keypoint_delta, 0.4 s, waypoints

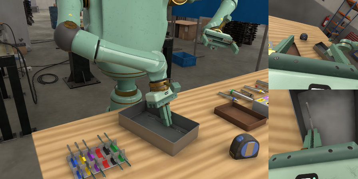R 117 422 662, 23 95 -22, -71 1 -71, 5. L 336 198 848, -12 14 -98, -97 -24 9, 110. Camera 1289, 0 41 91, 100 0 0

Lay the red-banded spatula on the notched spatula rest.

R495471495496500497503500504 L500500500
